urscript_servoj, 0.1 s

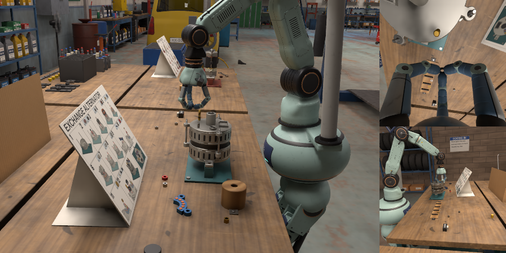R joints -24 12 110 -3 53 38, 399 170 175, 1 0 -100, 97 -22 1, 9, tips 0 -14 132, 11 5 133, -10 5 133. Torso joints 309. Base. Camera 358 1418 536, 4 -95 -32, -100 -5 3
servoj([-0.4110, 0.2116, 1.9193, -0.0552, 0.9223, 0.6670])
rq_move(239)
set_thumb([0.000, -0.014, 0.132])
set_index([0.011, 0.005, 0.133])
set_middle([-0.010, 0.005, 0.133])
set_torso([0.309])
set_base([0.000, 0.000, 0.0000])

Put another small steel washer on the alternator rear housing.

servoj([-0.4952, 0.2375, 1.7885, -0.0500, 1.0306, 0.7868])
rq_move(255)
set_thumb([0.000, -0.012, 0.131])
set_index([0.005, 0.002, 0.129])
set_middle([-0.005, 0.003, 0.129])
